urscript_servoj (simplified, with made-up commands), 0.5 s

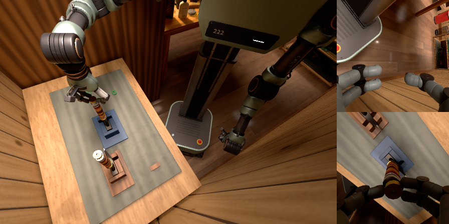R joints 3 68 113 70 -101 108, 408 -451 1030, 0 -1 -100, 6 -100 1, 22, tips 0 -20 128, 12 19 130, -12 19 130. L joints 4 -6 44 -15 -95 -31, 175 218 624, -70 18 -69, -50 56 66, 33, tips 0 26 130, 12 -24 130, -12 -25 130. Torso joints 784. Base. Camera 665 -149 1547, -49 -4 -87, -24 97 9
right: servoj([0.0479, 1.1918, 1.9684, 1.2271, -1.7603, 1.8836])
right: rq_move(211)
right: set_thumb([0.000, -0.020, 0.128])
right: set_index([0.012, 0.019, 0.130])
right: set_middle([-0.012, 0.019, 0.130])
left: servoj([0.0758, -0.1090, 0.7628, -0.2543, -1.6505, -0.5462])
left: rq_move(188)
left: set_thumb([0.000, 0.026, 0.130])
left: set_index([0.012, -0.024, 0.130])
left: set_middle([-0.012, -0.025, 0.130])
set_torso([0.784])
set_base([0.000, 0.000, 0.0000])

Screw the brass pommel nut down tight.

right: servoj([0.0561, 1.1822, 1.9652, 1.2223, -1.7719, 2.0133])
right: rq_move(218)
right: set_thumb([0.000, -0.020, 0.130])
right: set_index([0.012, 0.015, 0.131])
right: set_middle([-0.012, 0.015, 0.131])
left: rq_move(189)
left: set_middle([-0.012, -0.024, 0.130])
